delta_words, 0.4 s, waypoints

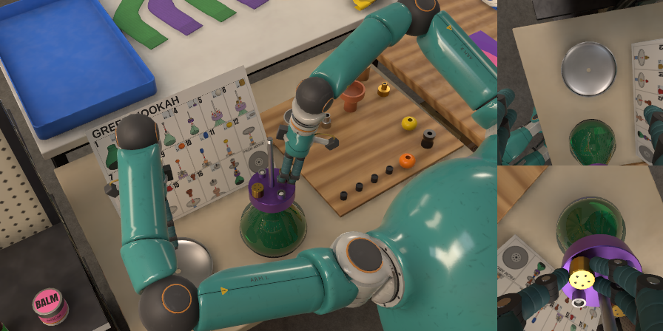R 30 1019 845, -23 97 2, -8 0 -100, 21, tips 0 -20 146, 12 18 147, -12 20 147. L -228 958 690, -1 100 0, -31 -1 95, 126, tips 0 75 145, 12 -74 147, -12 -74 147. Base. Camera 1231, -4 76 65, 100 5 0

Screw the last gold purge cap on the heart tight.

R left 3 down 1 away 1 ccw 44 open 7t500497500i500503500m500502500 L right 0 B500500500
